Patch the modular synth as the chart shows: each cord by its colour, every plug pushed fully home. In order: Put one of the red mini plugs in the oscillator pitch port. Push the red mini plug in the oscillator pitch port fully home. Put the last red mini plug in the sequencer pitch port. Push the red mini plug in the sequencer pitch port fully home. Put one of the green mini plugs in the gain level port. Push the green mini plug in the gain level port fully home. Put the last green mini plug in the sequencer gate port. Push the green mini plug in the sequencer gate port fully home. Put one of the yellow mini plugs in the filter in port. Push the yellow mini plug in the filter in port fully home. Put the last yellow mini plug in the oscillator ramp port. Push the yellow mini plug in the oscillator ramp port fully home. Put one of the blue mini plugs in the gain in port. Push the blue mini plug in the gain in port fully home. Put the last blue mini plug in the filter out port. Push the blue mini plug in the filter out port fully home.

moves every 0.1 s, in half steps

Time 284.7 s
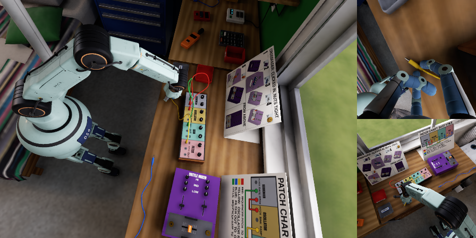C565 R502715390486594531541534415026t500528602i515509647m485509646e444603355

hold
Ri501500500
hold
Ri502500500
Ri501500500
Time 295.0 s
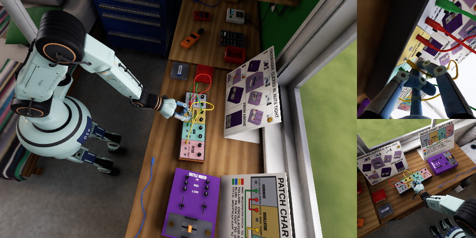C565 R524695347587548489547412495015t500528602i509503647m491504647e431588347

Ri480492487m519492488
Rt500500499i479494487m520493487
hold
hold
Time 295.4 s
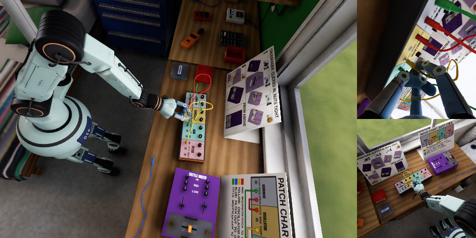C565 R524695347587548489547412495013t500528602i508502646m492503646e431588347

R499508497
R496512495
R496516495
R499518497
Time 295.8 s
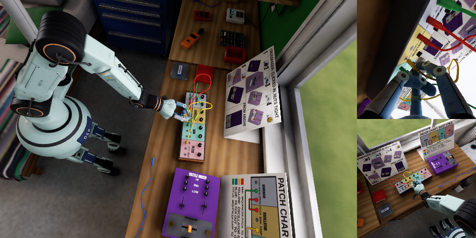C565 R524696347587547489547412495013t500528601i508503646m492503646e431588347

R498520499
R498520499t500500501i496498498m504498498
R498522499i494495497m506496496
R498522499t500500499i492491495m509491494
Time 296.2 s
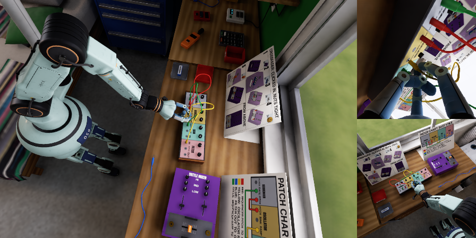C565 R524698346588547489547412495019t500528602i509509648m491508648e433589347

Ri489485492m512486491
R498512499i487481489m514483488
Ri486480487m514482487
hold
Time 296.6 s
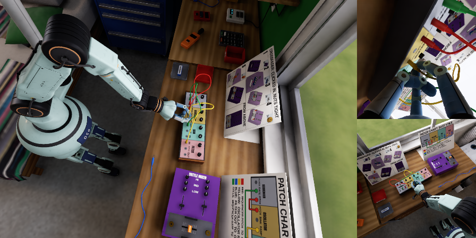C565 R524698346588547489546412495015t500528601i509504647m491504646e433590347

hold
Rt500500502i509506500m491506500
Ri508507499m492507499
Ri508508499m492507499
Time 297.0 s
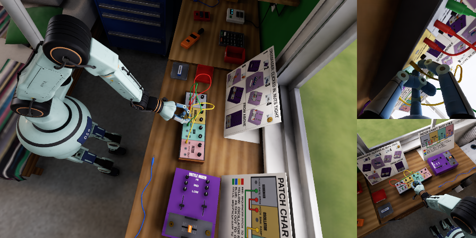C565 R524699346587548489548412495020t500528602i513504646m488505645e434590347

Ri506506500m490507499
Rt500500499i501500501m491506502
Rt500500498i498498501m493503504
Ri497497501m500498504
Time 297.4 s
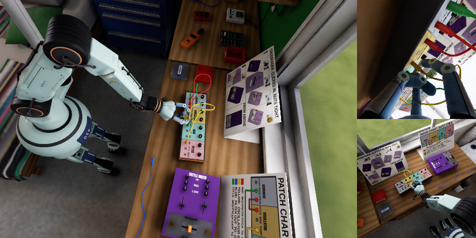C565 R523700346587548489548412495030t500528602i518510646m482510644e434590347

Rm507493501
Rt500500501m507491501
Ri499499500m508491500
Rt500500502m505495500
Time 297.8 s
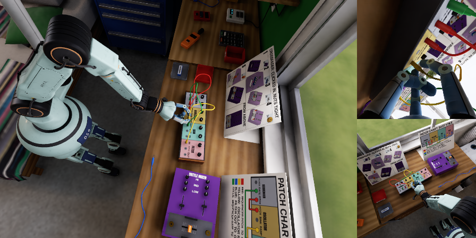C565 R523700346587548489548412495023t500528601i516508647m488502647e434590347

Rm499503499
Rm495509499
R492500502m495512499
R473496504i500501500m495506500
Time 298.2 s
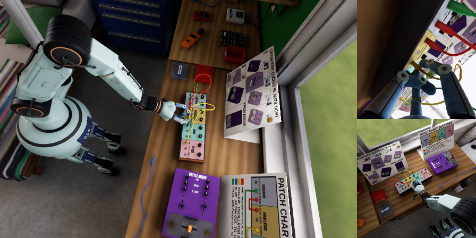C565 R523700346587548489548412495024t500528603i515507647m486508646e433590347

R456492505504502505500t500500499
R447490504511506512500m500498501
R443490496520510520500t500500499
R438488485528516526500
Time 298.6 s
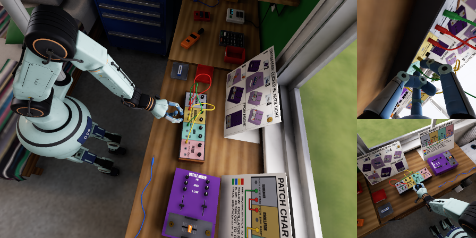C565 R512698347582556490554417485026t500528602i515508647m484510647e425583346

R437488465532524531500
R440492439536534536500t500500501
R450496417541544539500
R466498406541550536500
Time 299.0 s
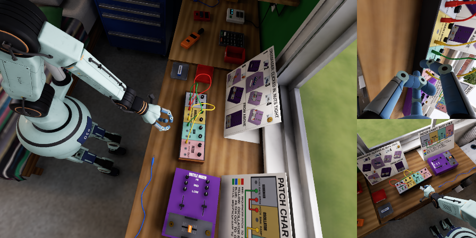C565 R498697335564577491564441451026t500528602i515508647m485509647e412575340

R478502399542552535500
R483506398542554535500
R482510393541554536500
R478512392541556536500
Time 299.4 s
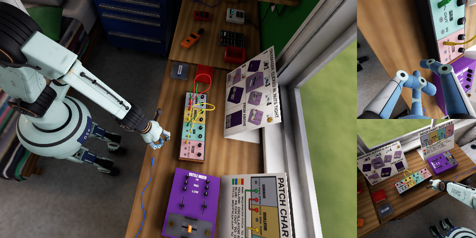C565 R493698314539592498547478415026t500528603i515508647m485509647e413576332

R475510395541556536500
R472512400541554536500
R469518408541550536500
R467524411541546536500
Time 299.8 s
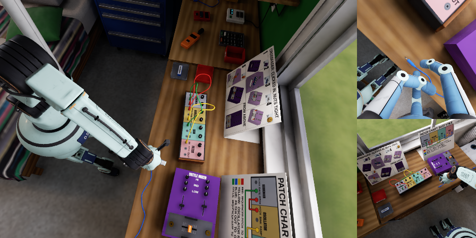C565 R488700295518597515514512402026t500528603i515508647m485509647e420584317

R472534434534538532500
R483546475520522520500
R494544501511508509500
R500522507
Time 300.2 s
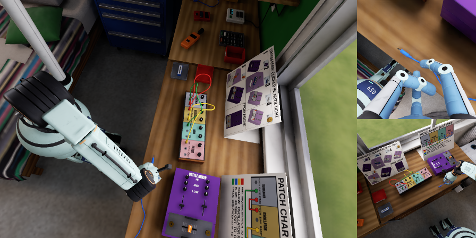C565 R483708285505594533487534407026t500528603i515508647m485509647e427595306

hold
hold
hold
hold
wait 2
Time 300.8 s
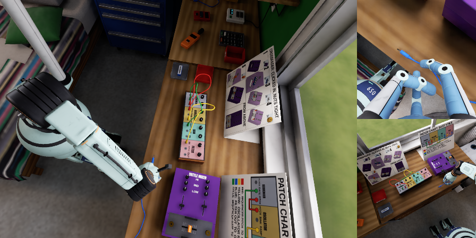C565 R483710285505594534487534407026t500528603i515508647m485509647e427595306

R500504514
R501508532
R503508535
R502508533499498502500
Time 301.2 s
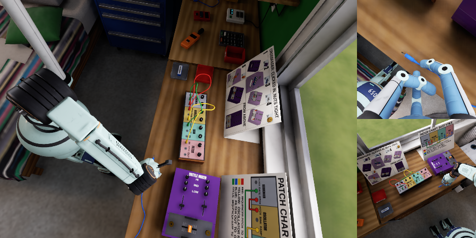C565 R483711291505594534487534407026t500528603i515508647m485509647e428594308

R502512523
R501514517500500500500
R500514512
R500512507
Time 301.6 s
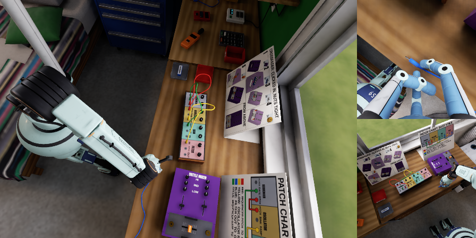C565 R483713294504594533488534407026t500528603i515508647m485509647e429594309

R502508504
R502504501
hold
hold
hold
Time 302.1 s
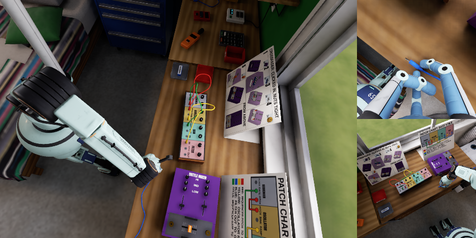C565 R483715295504594533488534407026t500528603i515508647m485509647e430595309

Ri495498500m504498500
hold
Rm504497500
Ri494497498m505497499
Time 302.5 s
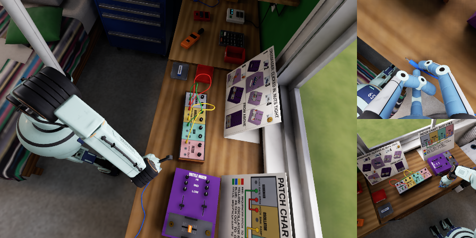C565 R483715295504594533488534407020t500528603i511506647m488507647e430595309

Rt500500499i494496497m506497498
Ri494496498m506497498
Ri494497497m506496497
Rt500499499i494497498m507496497
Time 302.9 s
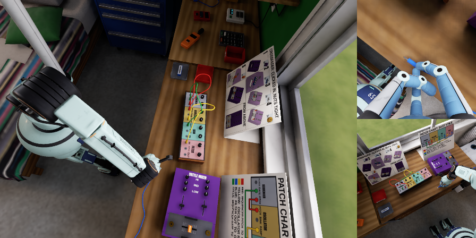C565 R483715295504594533488534407013t500528602i507503645m492504646e429595309

Ri492498497m507497496
Rt500499499i491499496m509498496
Rt500500498i490500495m510499495
Ri489501495m511501495
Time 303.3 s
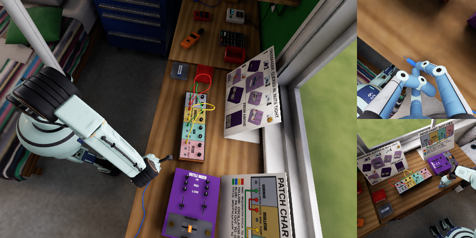C565 R483715295504594533488534407012t500527600i507502646m493502646e430595309

R500498500
R499492502
R499486502
R502480508
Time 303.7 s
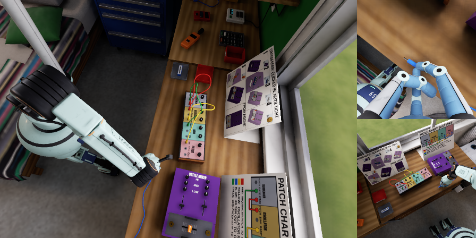C565 R483713295504594533487534407012t500527599i507503646m493504646e429594310

R503476517
R506478530
R510480547
R514484562
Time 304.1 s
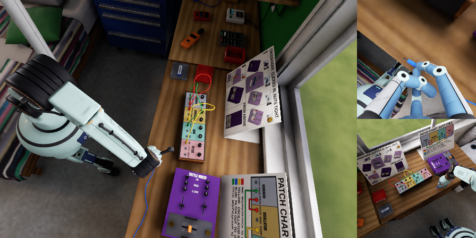C565 R485709302504594533488534407013t500527599i507503646m493504646e427591314

R516488570
R517492576
R518494581
R519494584
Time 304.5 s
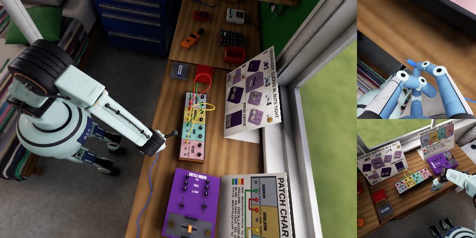C565 R489706321504594533488533407013t500527599i507503646m493504646e427588323

R519494584
R518494589
R519494591
R519494591
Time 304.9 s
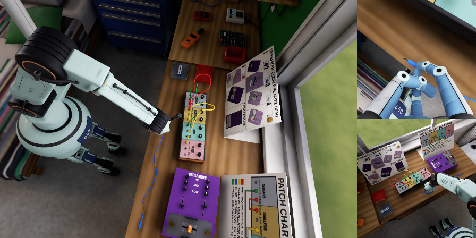C565 R493705341503594533487533407013t500527599i507503646m493504646e428586331

R520492590
R519490587501500498500
R517488583
R516486570
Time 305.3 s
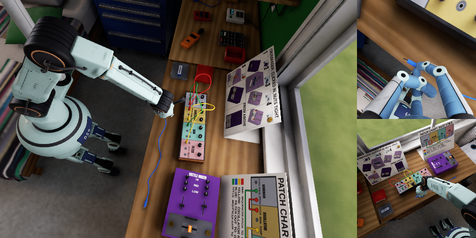C565 R497703360504594533488533407013t500527599i507503646m493504646e429586339

R513486556
R508492532
hold
R500500500
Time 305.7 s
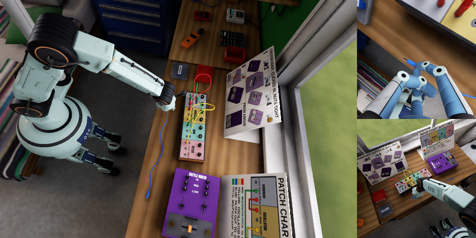C565 R498701366504594533488534407013t500527599i507503646m493505646e429586342

hold
hold
R491486485487486480500
R481474471476470460500
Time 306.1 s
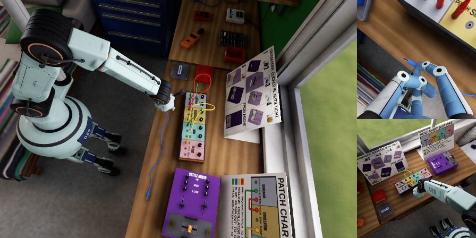C565 R497700363512595528498529404013t500527599i507503646m493505646e426584343

R475466465470464454500
R478470461469464456500
R483472460468466458500
R487476458467466459500
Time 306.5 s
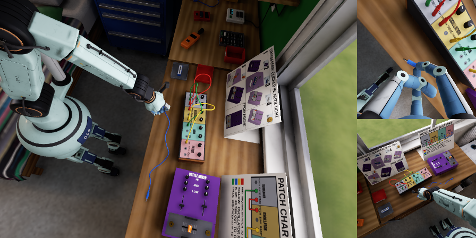C565 R494693354538592513529501404013t500527599i507503646m493505646e410574342

R494480458466468464500
R501486458467470466500
R505490463469474470500
R510494463470478476500
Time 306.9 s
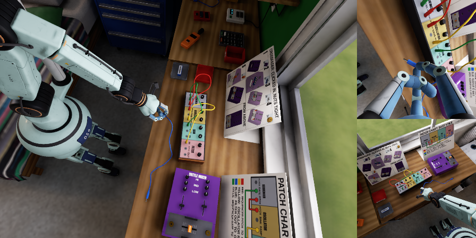C565 R495689345558581502546469417013t500527599i507503646m493505646e403571342

R511498464471480479500
R513498466471482479500
R522496459463476473500
R534494453452470468500
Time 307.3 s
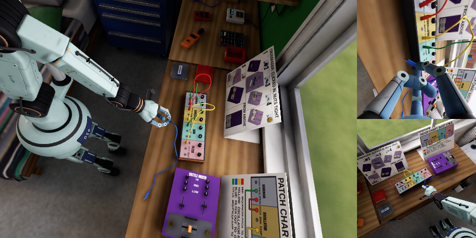C565 R499688336573568493550440438013t500527599i507503646m493505646e405572341

R544496452445466464500
R550500454443468463500
R554508461447474465500
R556514470455480470500
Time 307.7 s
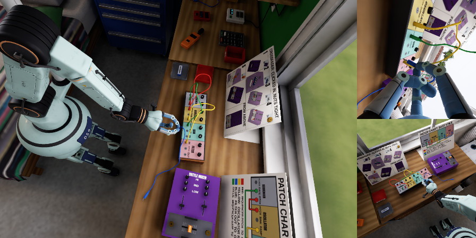C565 R509688328588546489542413475013t500527599i507503646m493505646e419579338

R552518479473488480500
R543518490491496492500
R525512495
R508504498
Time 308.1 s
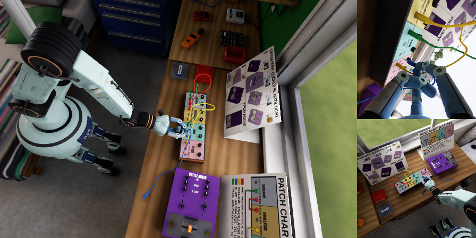C565 R519691324592537488536407488013t500527599i507503646m493505646e429587335

hold
hold
hold
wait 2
R503508499509502497500
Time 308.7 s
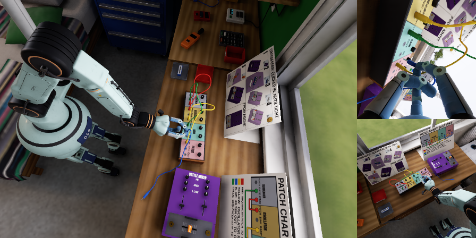C565 R519691324592537488535407487013t500527599i507503646m493505646e429587335

R504514501518506495500
R504516501514506497500
R502512501
R500508500
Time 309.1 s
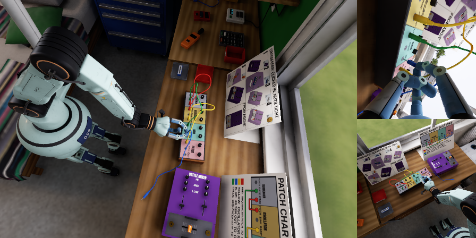C565 R520694325593536488533408479013t500527599i507503646m493505646e432589335

R500508500
R500508500
R500508500
R500506500
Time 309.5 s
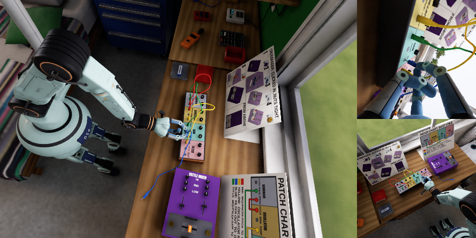C565 R519695325593536488533408479014t500527599i507504646m493506646e433590335

hold
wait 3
Rt500499499i504502500m496502500
hold
Rt500500499
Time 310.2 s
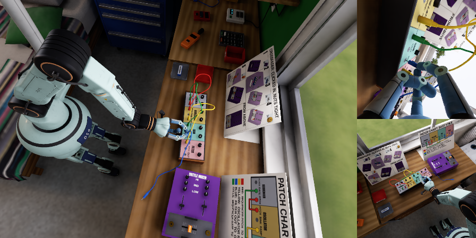C565 R519696325593536488533408479015t500527598i508505646m493507646e434591335

Ri504502500m496501500
Rt500501501i504502500m495501500
Ri504502500
Rt500500502m497501501
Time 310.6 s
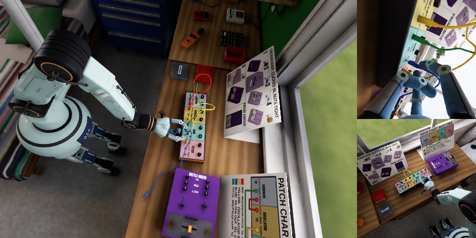C565 R520696325593536488533408479023t500528599i513508646m486508646e434591335

Rt500500501
Rt500499499
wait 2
R500500500492496509500t500501502
R500498500485492516500
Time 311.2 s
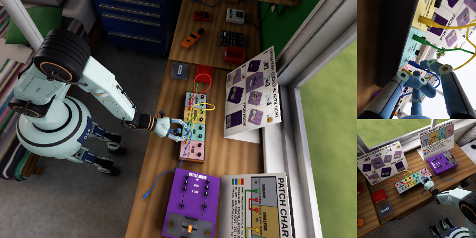C565 R520696325592538489536408481025t500527599i515509646m485509647e433590335

R501496498482490520500t500501503
R504498498484490521500t500501502
R508500498488494514500
R511500498
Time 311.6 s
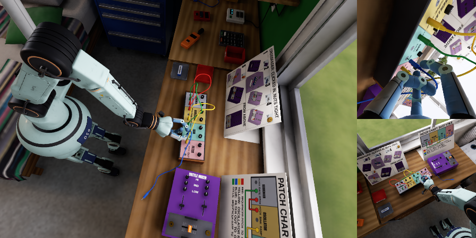C565 R520696324587548490548412494026t500528602i515509646m485509647e429587335

R508500498
hold
hold
hold
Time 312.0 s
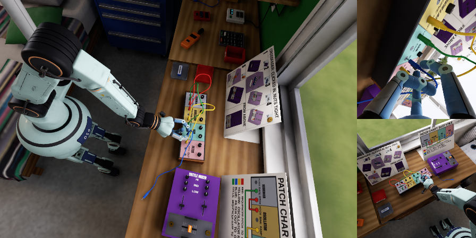C565 R521696324587548489548413495026t500529602i515509646m485509647e429587335

hold
hold
Ri493496500m506496500
Ri491494499m510494498
